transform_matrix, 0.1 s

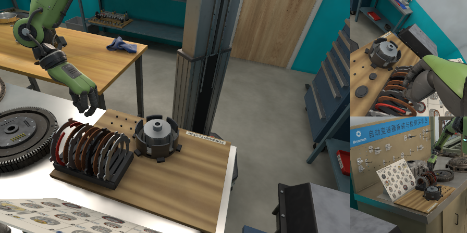R 79 -644 194, 8 -11 -99, 81 58 0, 6, tips 15 36 124, 24 57 125, 7 58 125, -10 40 66. Base. Camera 605 -745 617, -58 48 -66, 59 81 7
matrix: -0.574 0.815 0.081 0.079 0.807 0.580 -0.110 -0.644 -0.136 0.002 -0.991 0.194; gripper: 0.006; thumb: 0.015 0.036 0.124; index: 0.024 0.057 0.125; middle: 0.007 0.058 0.125; ring: -0.010 0.040 0.066
base: 0.000 0.000 0.000

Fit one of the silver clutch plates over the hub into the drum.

matrix: -0.577 0.810 0.109 0.082 0.799 0.587 -0.132 -0.645 -0.171 0.011 -0.985 0.189; index: 0.024 0.058 0.125
